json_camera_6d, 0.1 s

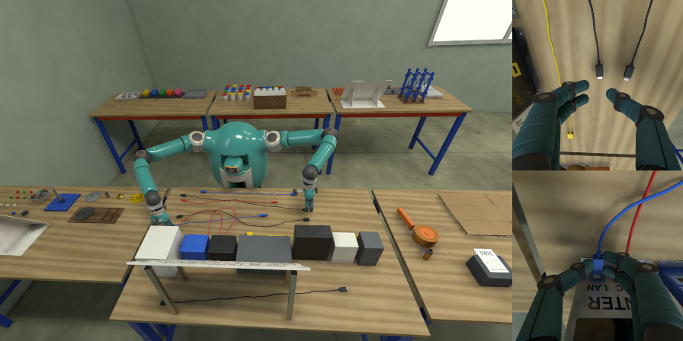R -489 337 1297, 5 85 52, 100 -6 0, 10, tips 0 -13 145, 12 15 146, -12 13 146. L 284 197 1314, 10 79 60, 9 -61 79, 24, tips 0 21 145, 12 -20 147, -12 -20 147. Base. Camera 1966, -4 -78 -63
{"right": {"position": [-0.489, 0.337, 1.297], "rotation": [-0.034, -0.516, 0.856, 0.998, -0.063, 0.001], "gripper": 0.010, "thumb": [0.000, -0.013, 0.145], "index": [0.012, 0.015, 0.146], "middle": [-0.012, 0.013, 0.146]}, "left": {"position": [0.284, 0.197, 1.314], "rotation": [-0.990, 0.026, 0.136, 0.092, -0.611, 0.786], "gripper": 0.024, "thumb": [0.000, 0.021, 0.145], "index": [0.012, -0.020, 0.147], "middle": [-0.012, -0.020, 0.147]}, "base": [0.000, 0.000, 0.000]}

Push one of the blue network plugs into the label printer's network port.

{"right": {"position": [-0.489, 0.339, 1.295], "rotation": [-0.034, -0.516, 0.856, 0.998, -0.063, 0.002], "gripper": 0.000, "thumb": [0.000, 0.003, 0.137], "index": [0.012, 0.002, 0.141], "middle": [-0.012, -0.001, 0.140]}, "left": {"position": [0.284, 0.197, 1.314], "rotation": [-0.990, 0.026, 0.136, 0.092, -0.611, 0.786], "gripper": 0.025, "thumb": [0.000, 0.021, 0.145], "index": [0.012, -0.021, 0.147], "middle": [-0.012, -0.021, 0.147]}, "base": [0.000, 0.000, 0.000]}
